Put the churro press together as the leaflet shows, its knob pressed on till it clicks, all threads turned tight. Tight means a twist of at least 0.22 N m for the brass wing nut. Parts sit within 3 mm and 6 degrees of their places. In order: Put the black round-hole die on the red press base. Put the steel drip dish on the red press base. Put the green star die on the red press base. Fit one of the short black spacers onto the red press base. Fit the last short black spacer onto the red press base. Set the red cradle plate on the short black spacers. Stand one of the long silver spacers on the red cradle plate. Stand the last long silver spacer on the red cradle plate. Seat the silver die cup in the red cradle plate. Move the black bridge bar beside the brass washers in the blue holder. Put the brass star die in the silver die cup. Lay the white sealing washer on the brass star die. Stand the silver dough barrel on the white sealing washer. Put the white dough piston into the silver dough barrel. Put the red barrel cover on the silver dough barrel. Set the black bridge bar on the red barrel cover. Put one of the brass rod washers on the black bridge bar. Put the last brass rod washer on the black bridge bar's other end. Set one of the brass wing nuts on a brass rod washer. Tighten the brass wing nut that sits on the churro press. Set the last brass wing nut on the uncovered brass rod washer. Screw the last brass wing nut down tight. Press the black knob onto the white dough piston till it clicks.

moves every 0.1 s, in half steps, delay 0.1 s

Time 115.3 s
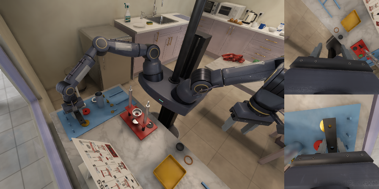C545 R420675369505600497423502436033e452582433 L602602307500600500401500513063e662554356

R555404504
R564410513502500501500
R573428530
R580446545502498501500
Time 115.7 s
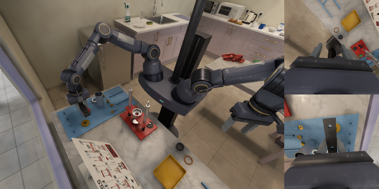C545 R433656372504600498423502436033e457565440 L602602307500600500401500513063e662555356

R584466559
R588480568500500500500
R586490571500500500500e528446552
R584494570502500501500e529454546
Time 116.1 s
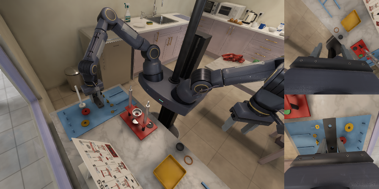C545 R452651385503600498423501436033e463550451 L602602307500600500401500513063e662554356

R583502572
R580510575502500501500
R570528576
R557550574
